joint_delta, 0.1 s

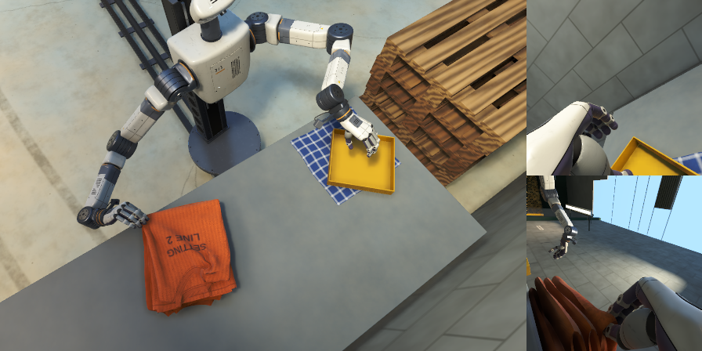R joints 162 129 -130 65 158 -91 -120, 375 -613 888, 91 38 -16, -8 54 84, 1, tips 16 38 125, 22 54 127, 4 53 126, -13 47 121, -28 49 109. L joints 101 28 -88 87 41 -74 72, 728 113 1002, 42 5 -91, -90 -12 -42, 60, tips 15 -9 124, 21 -84 125, 4 -84 125, -12 -85 122, -28 -87 109. Torso joints 530. Base. Camera 881 -526 2006, -28 29 -91, 68 73 2

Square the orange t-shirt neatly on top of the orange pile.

R500500500500500500500499t500515495i499489496m501494497r500501500l500501500 L500500500500500500500501t500500500i500500500m500500500r500500500 B500500500
